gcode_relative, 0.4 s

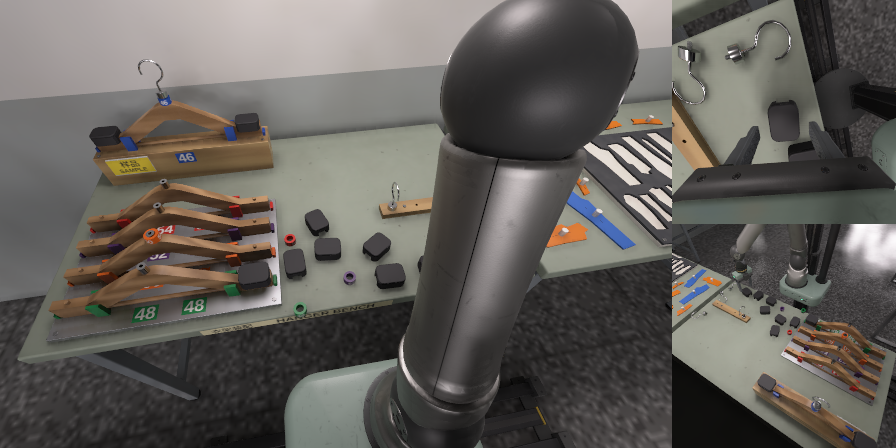R 327 -220 60, 0 0 -100, -97 22 0, 68. Base. Camera 7 138 626, 61 -10 -79, -16 -99 0

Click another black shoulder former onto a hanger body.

G91 G1 X-1.1 Y0.0 Z-26.1
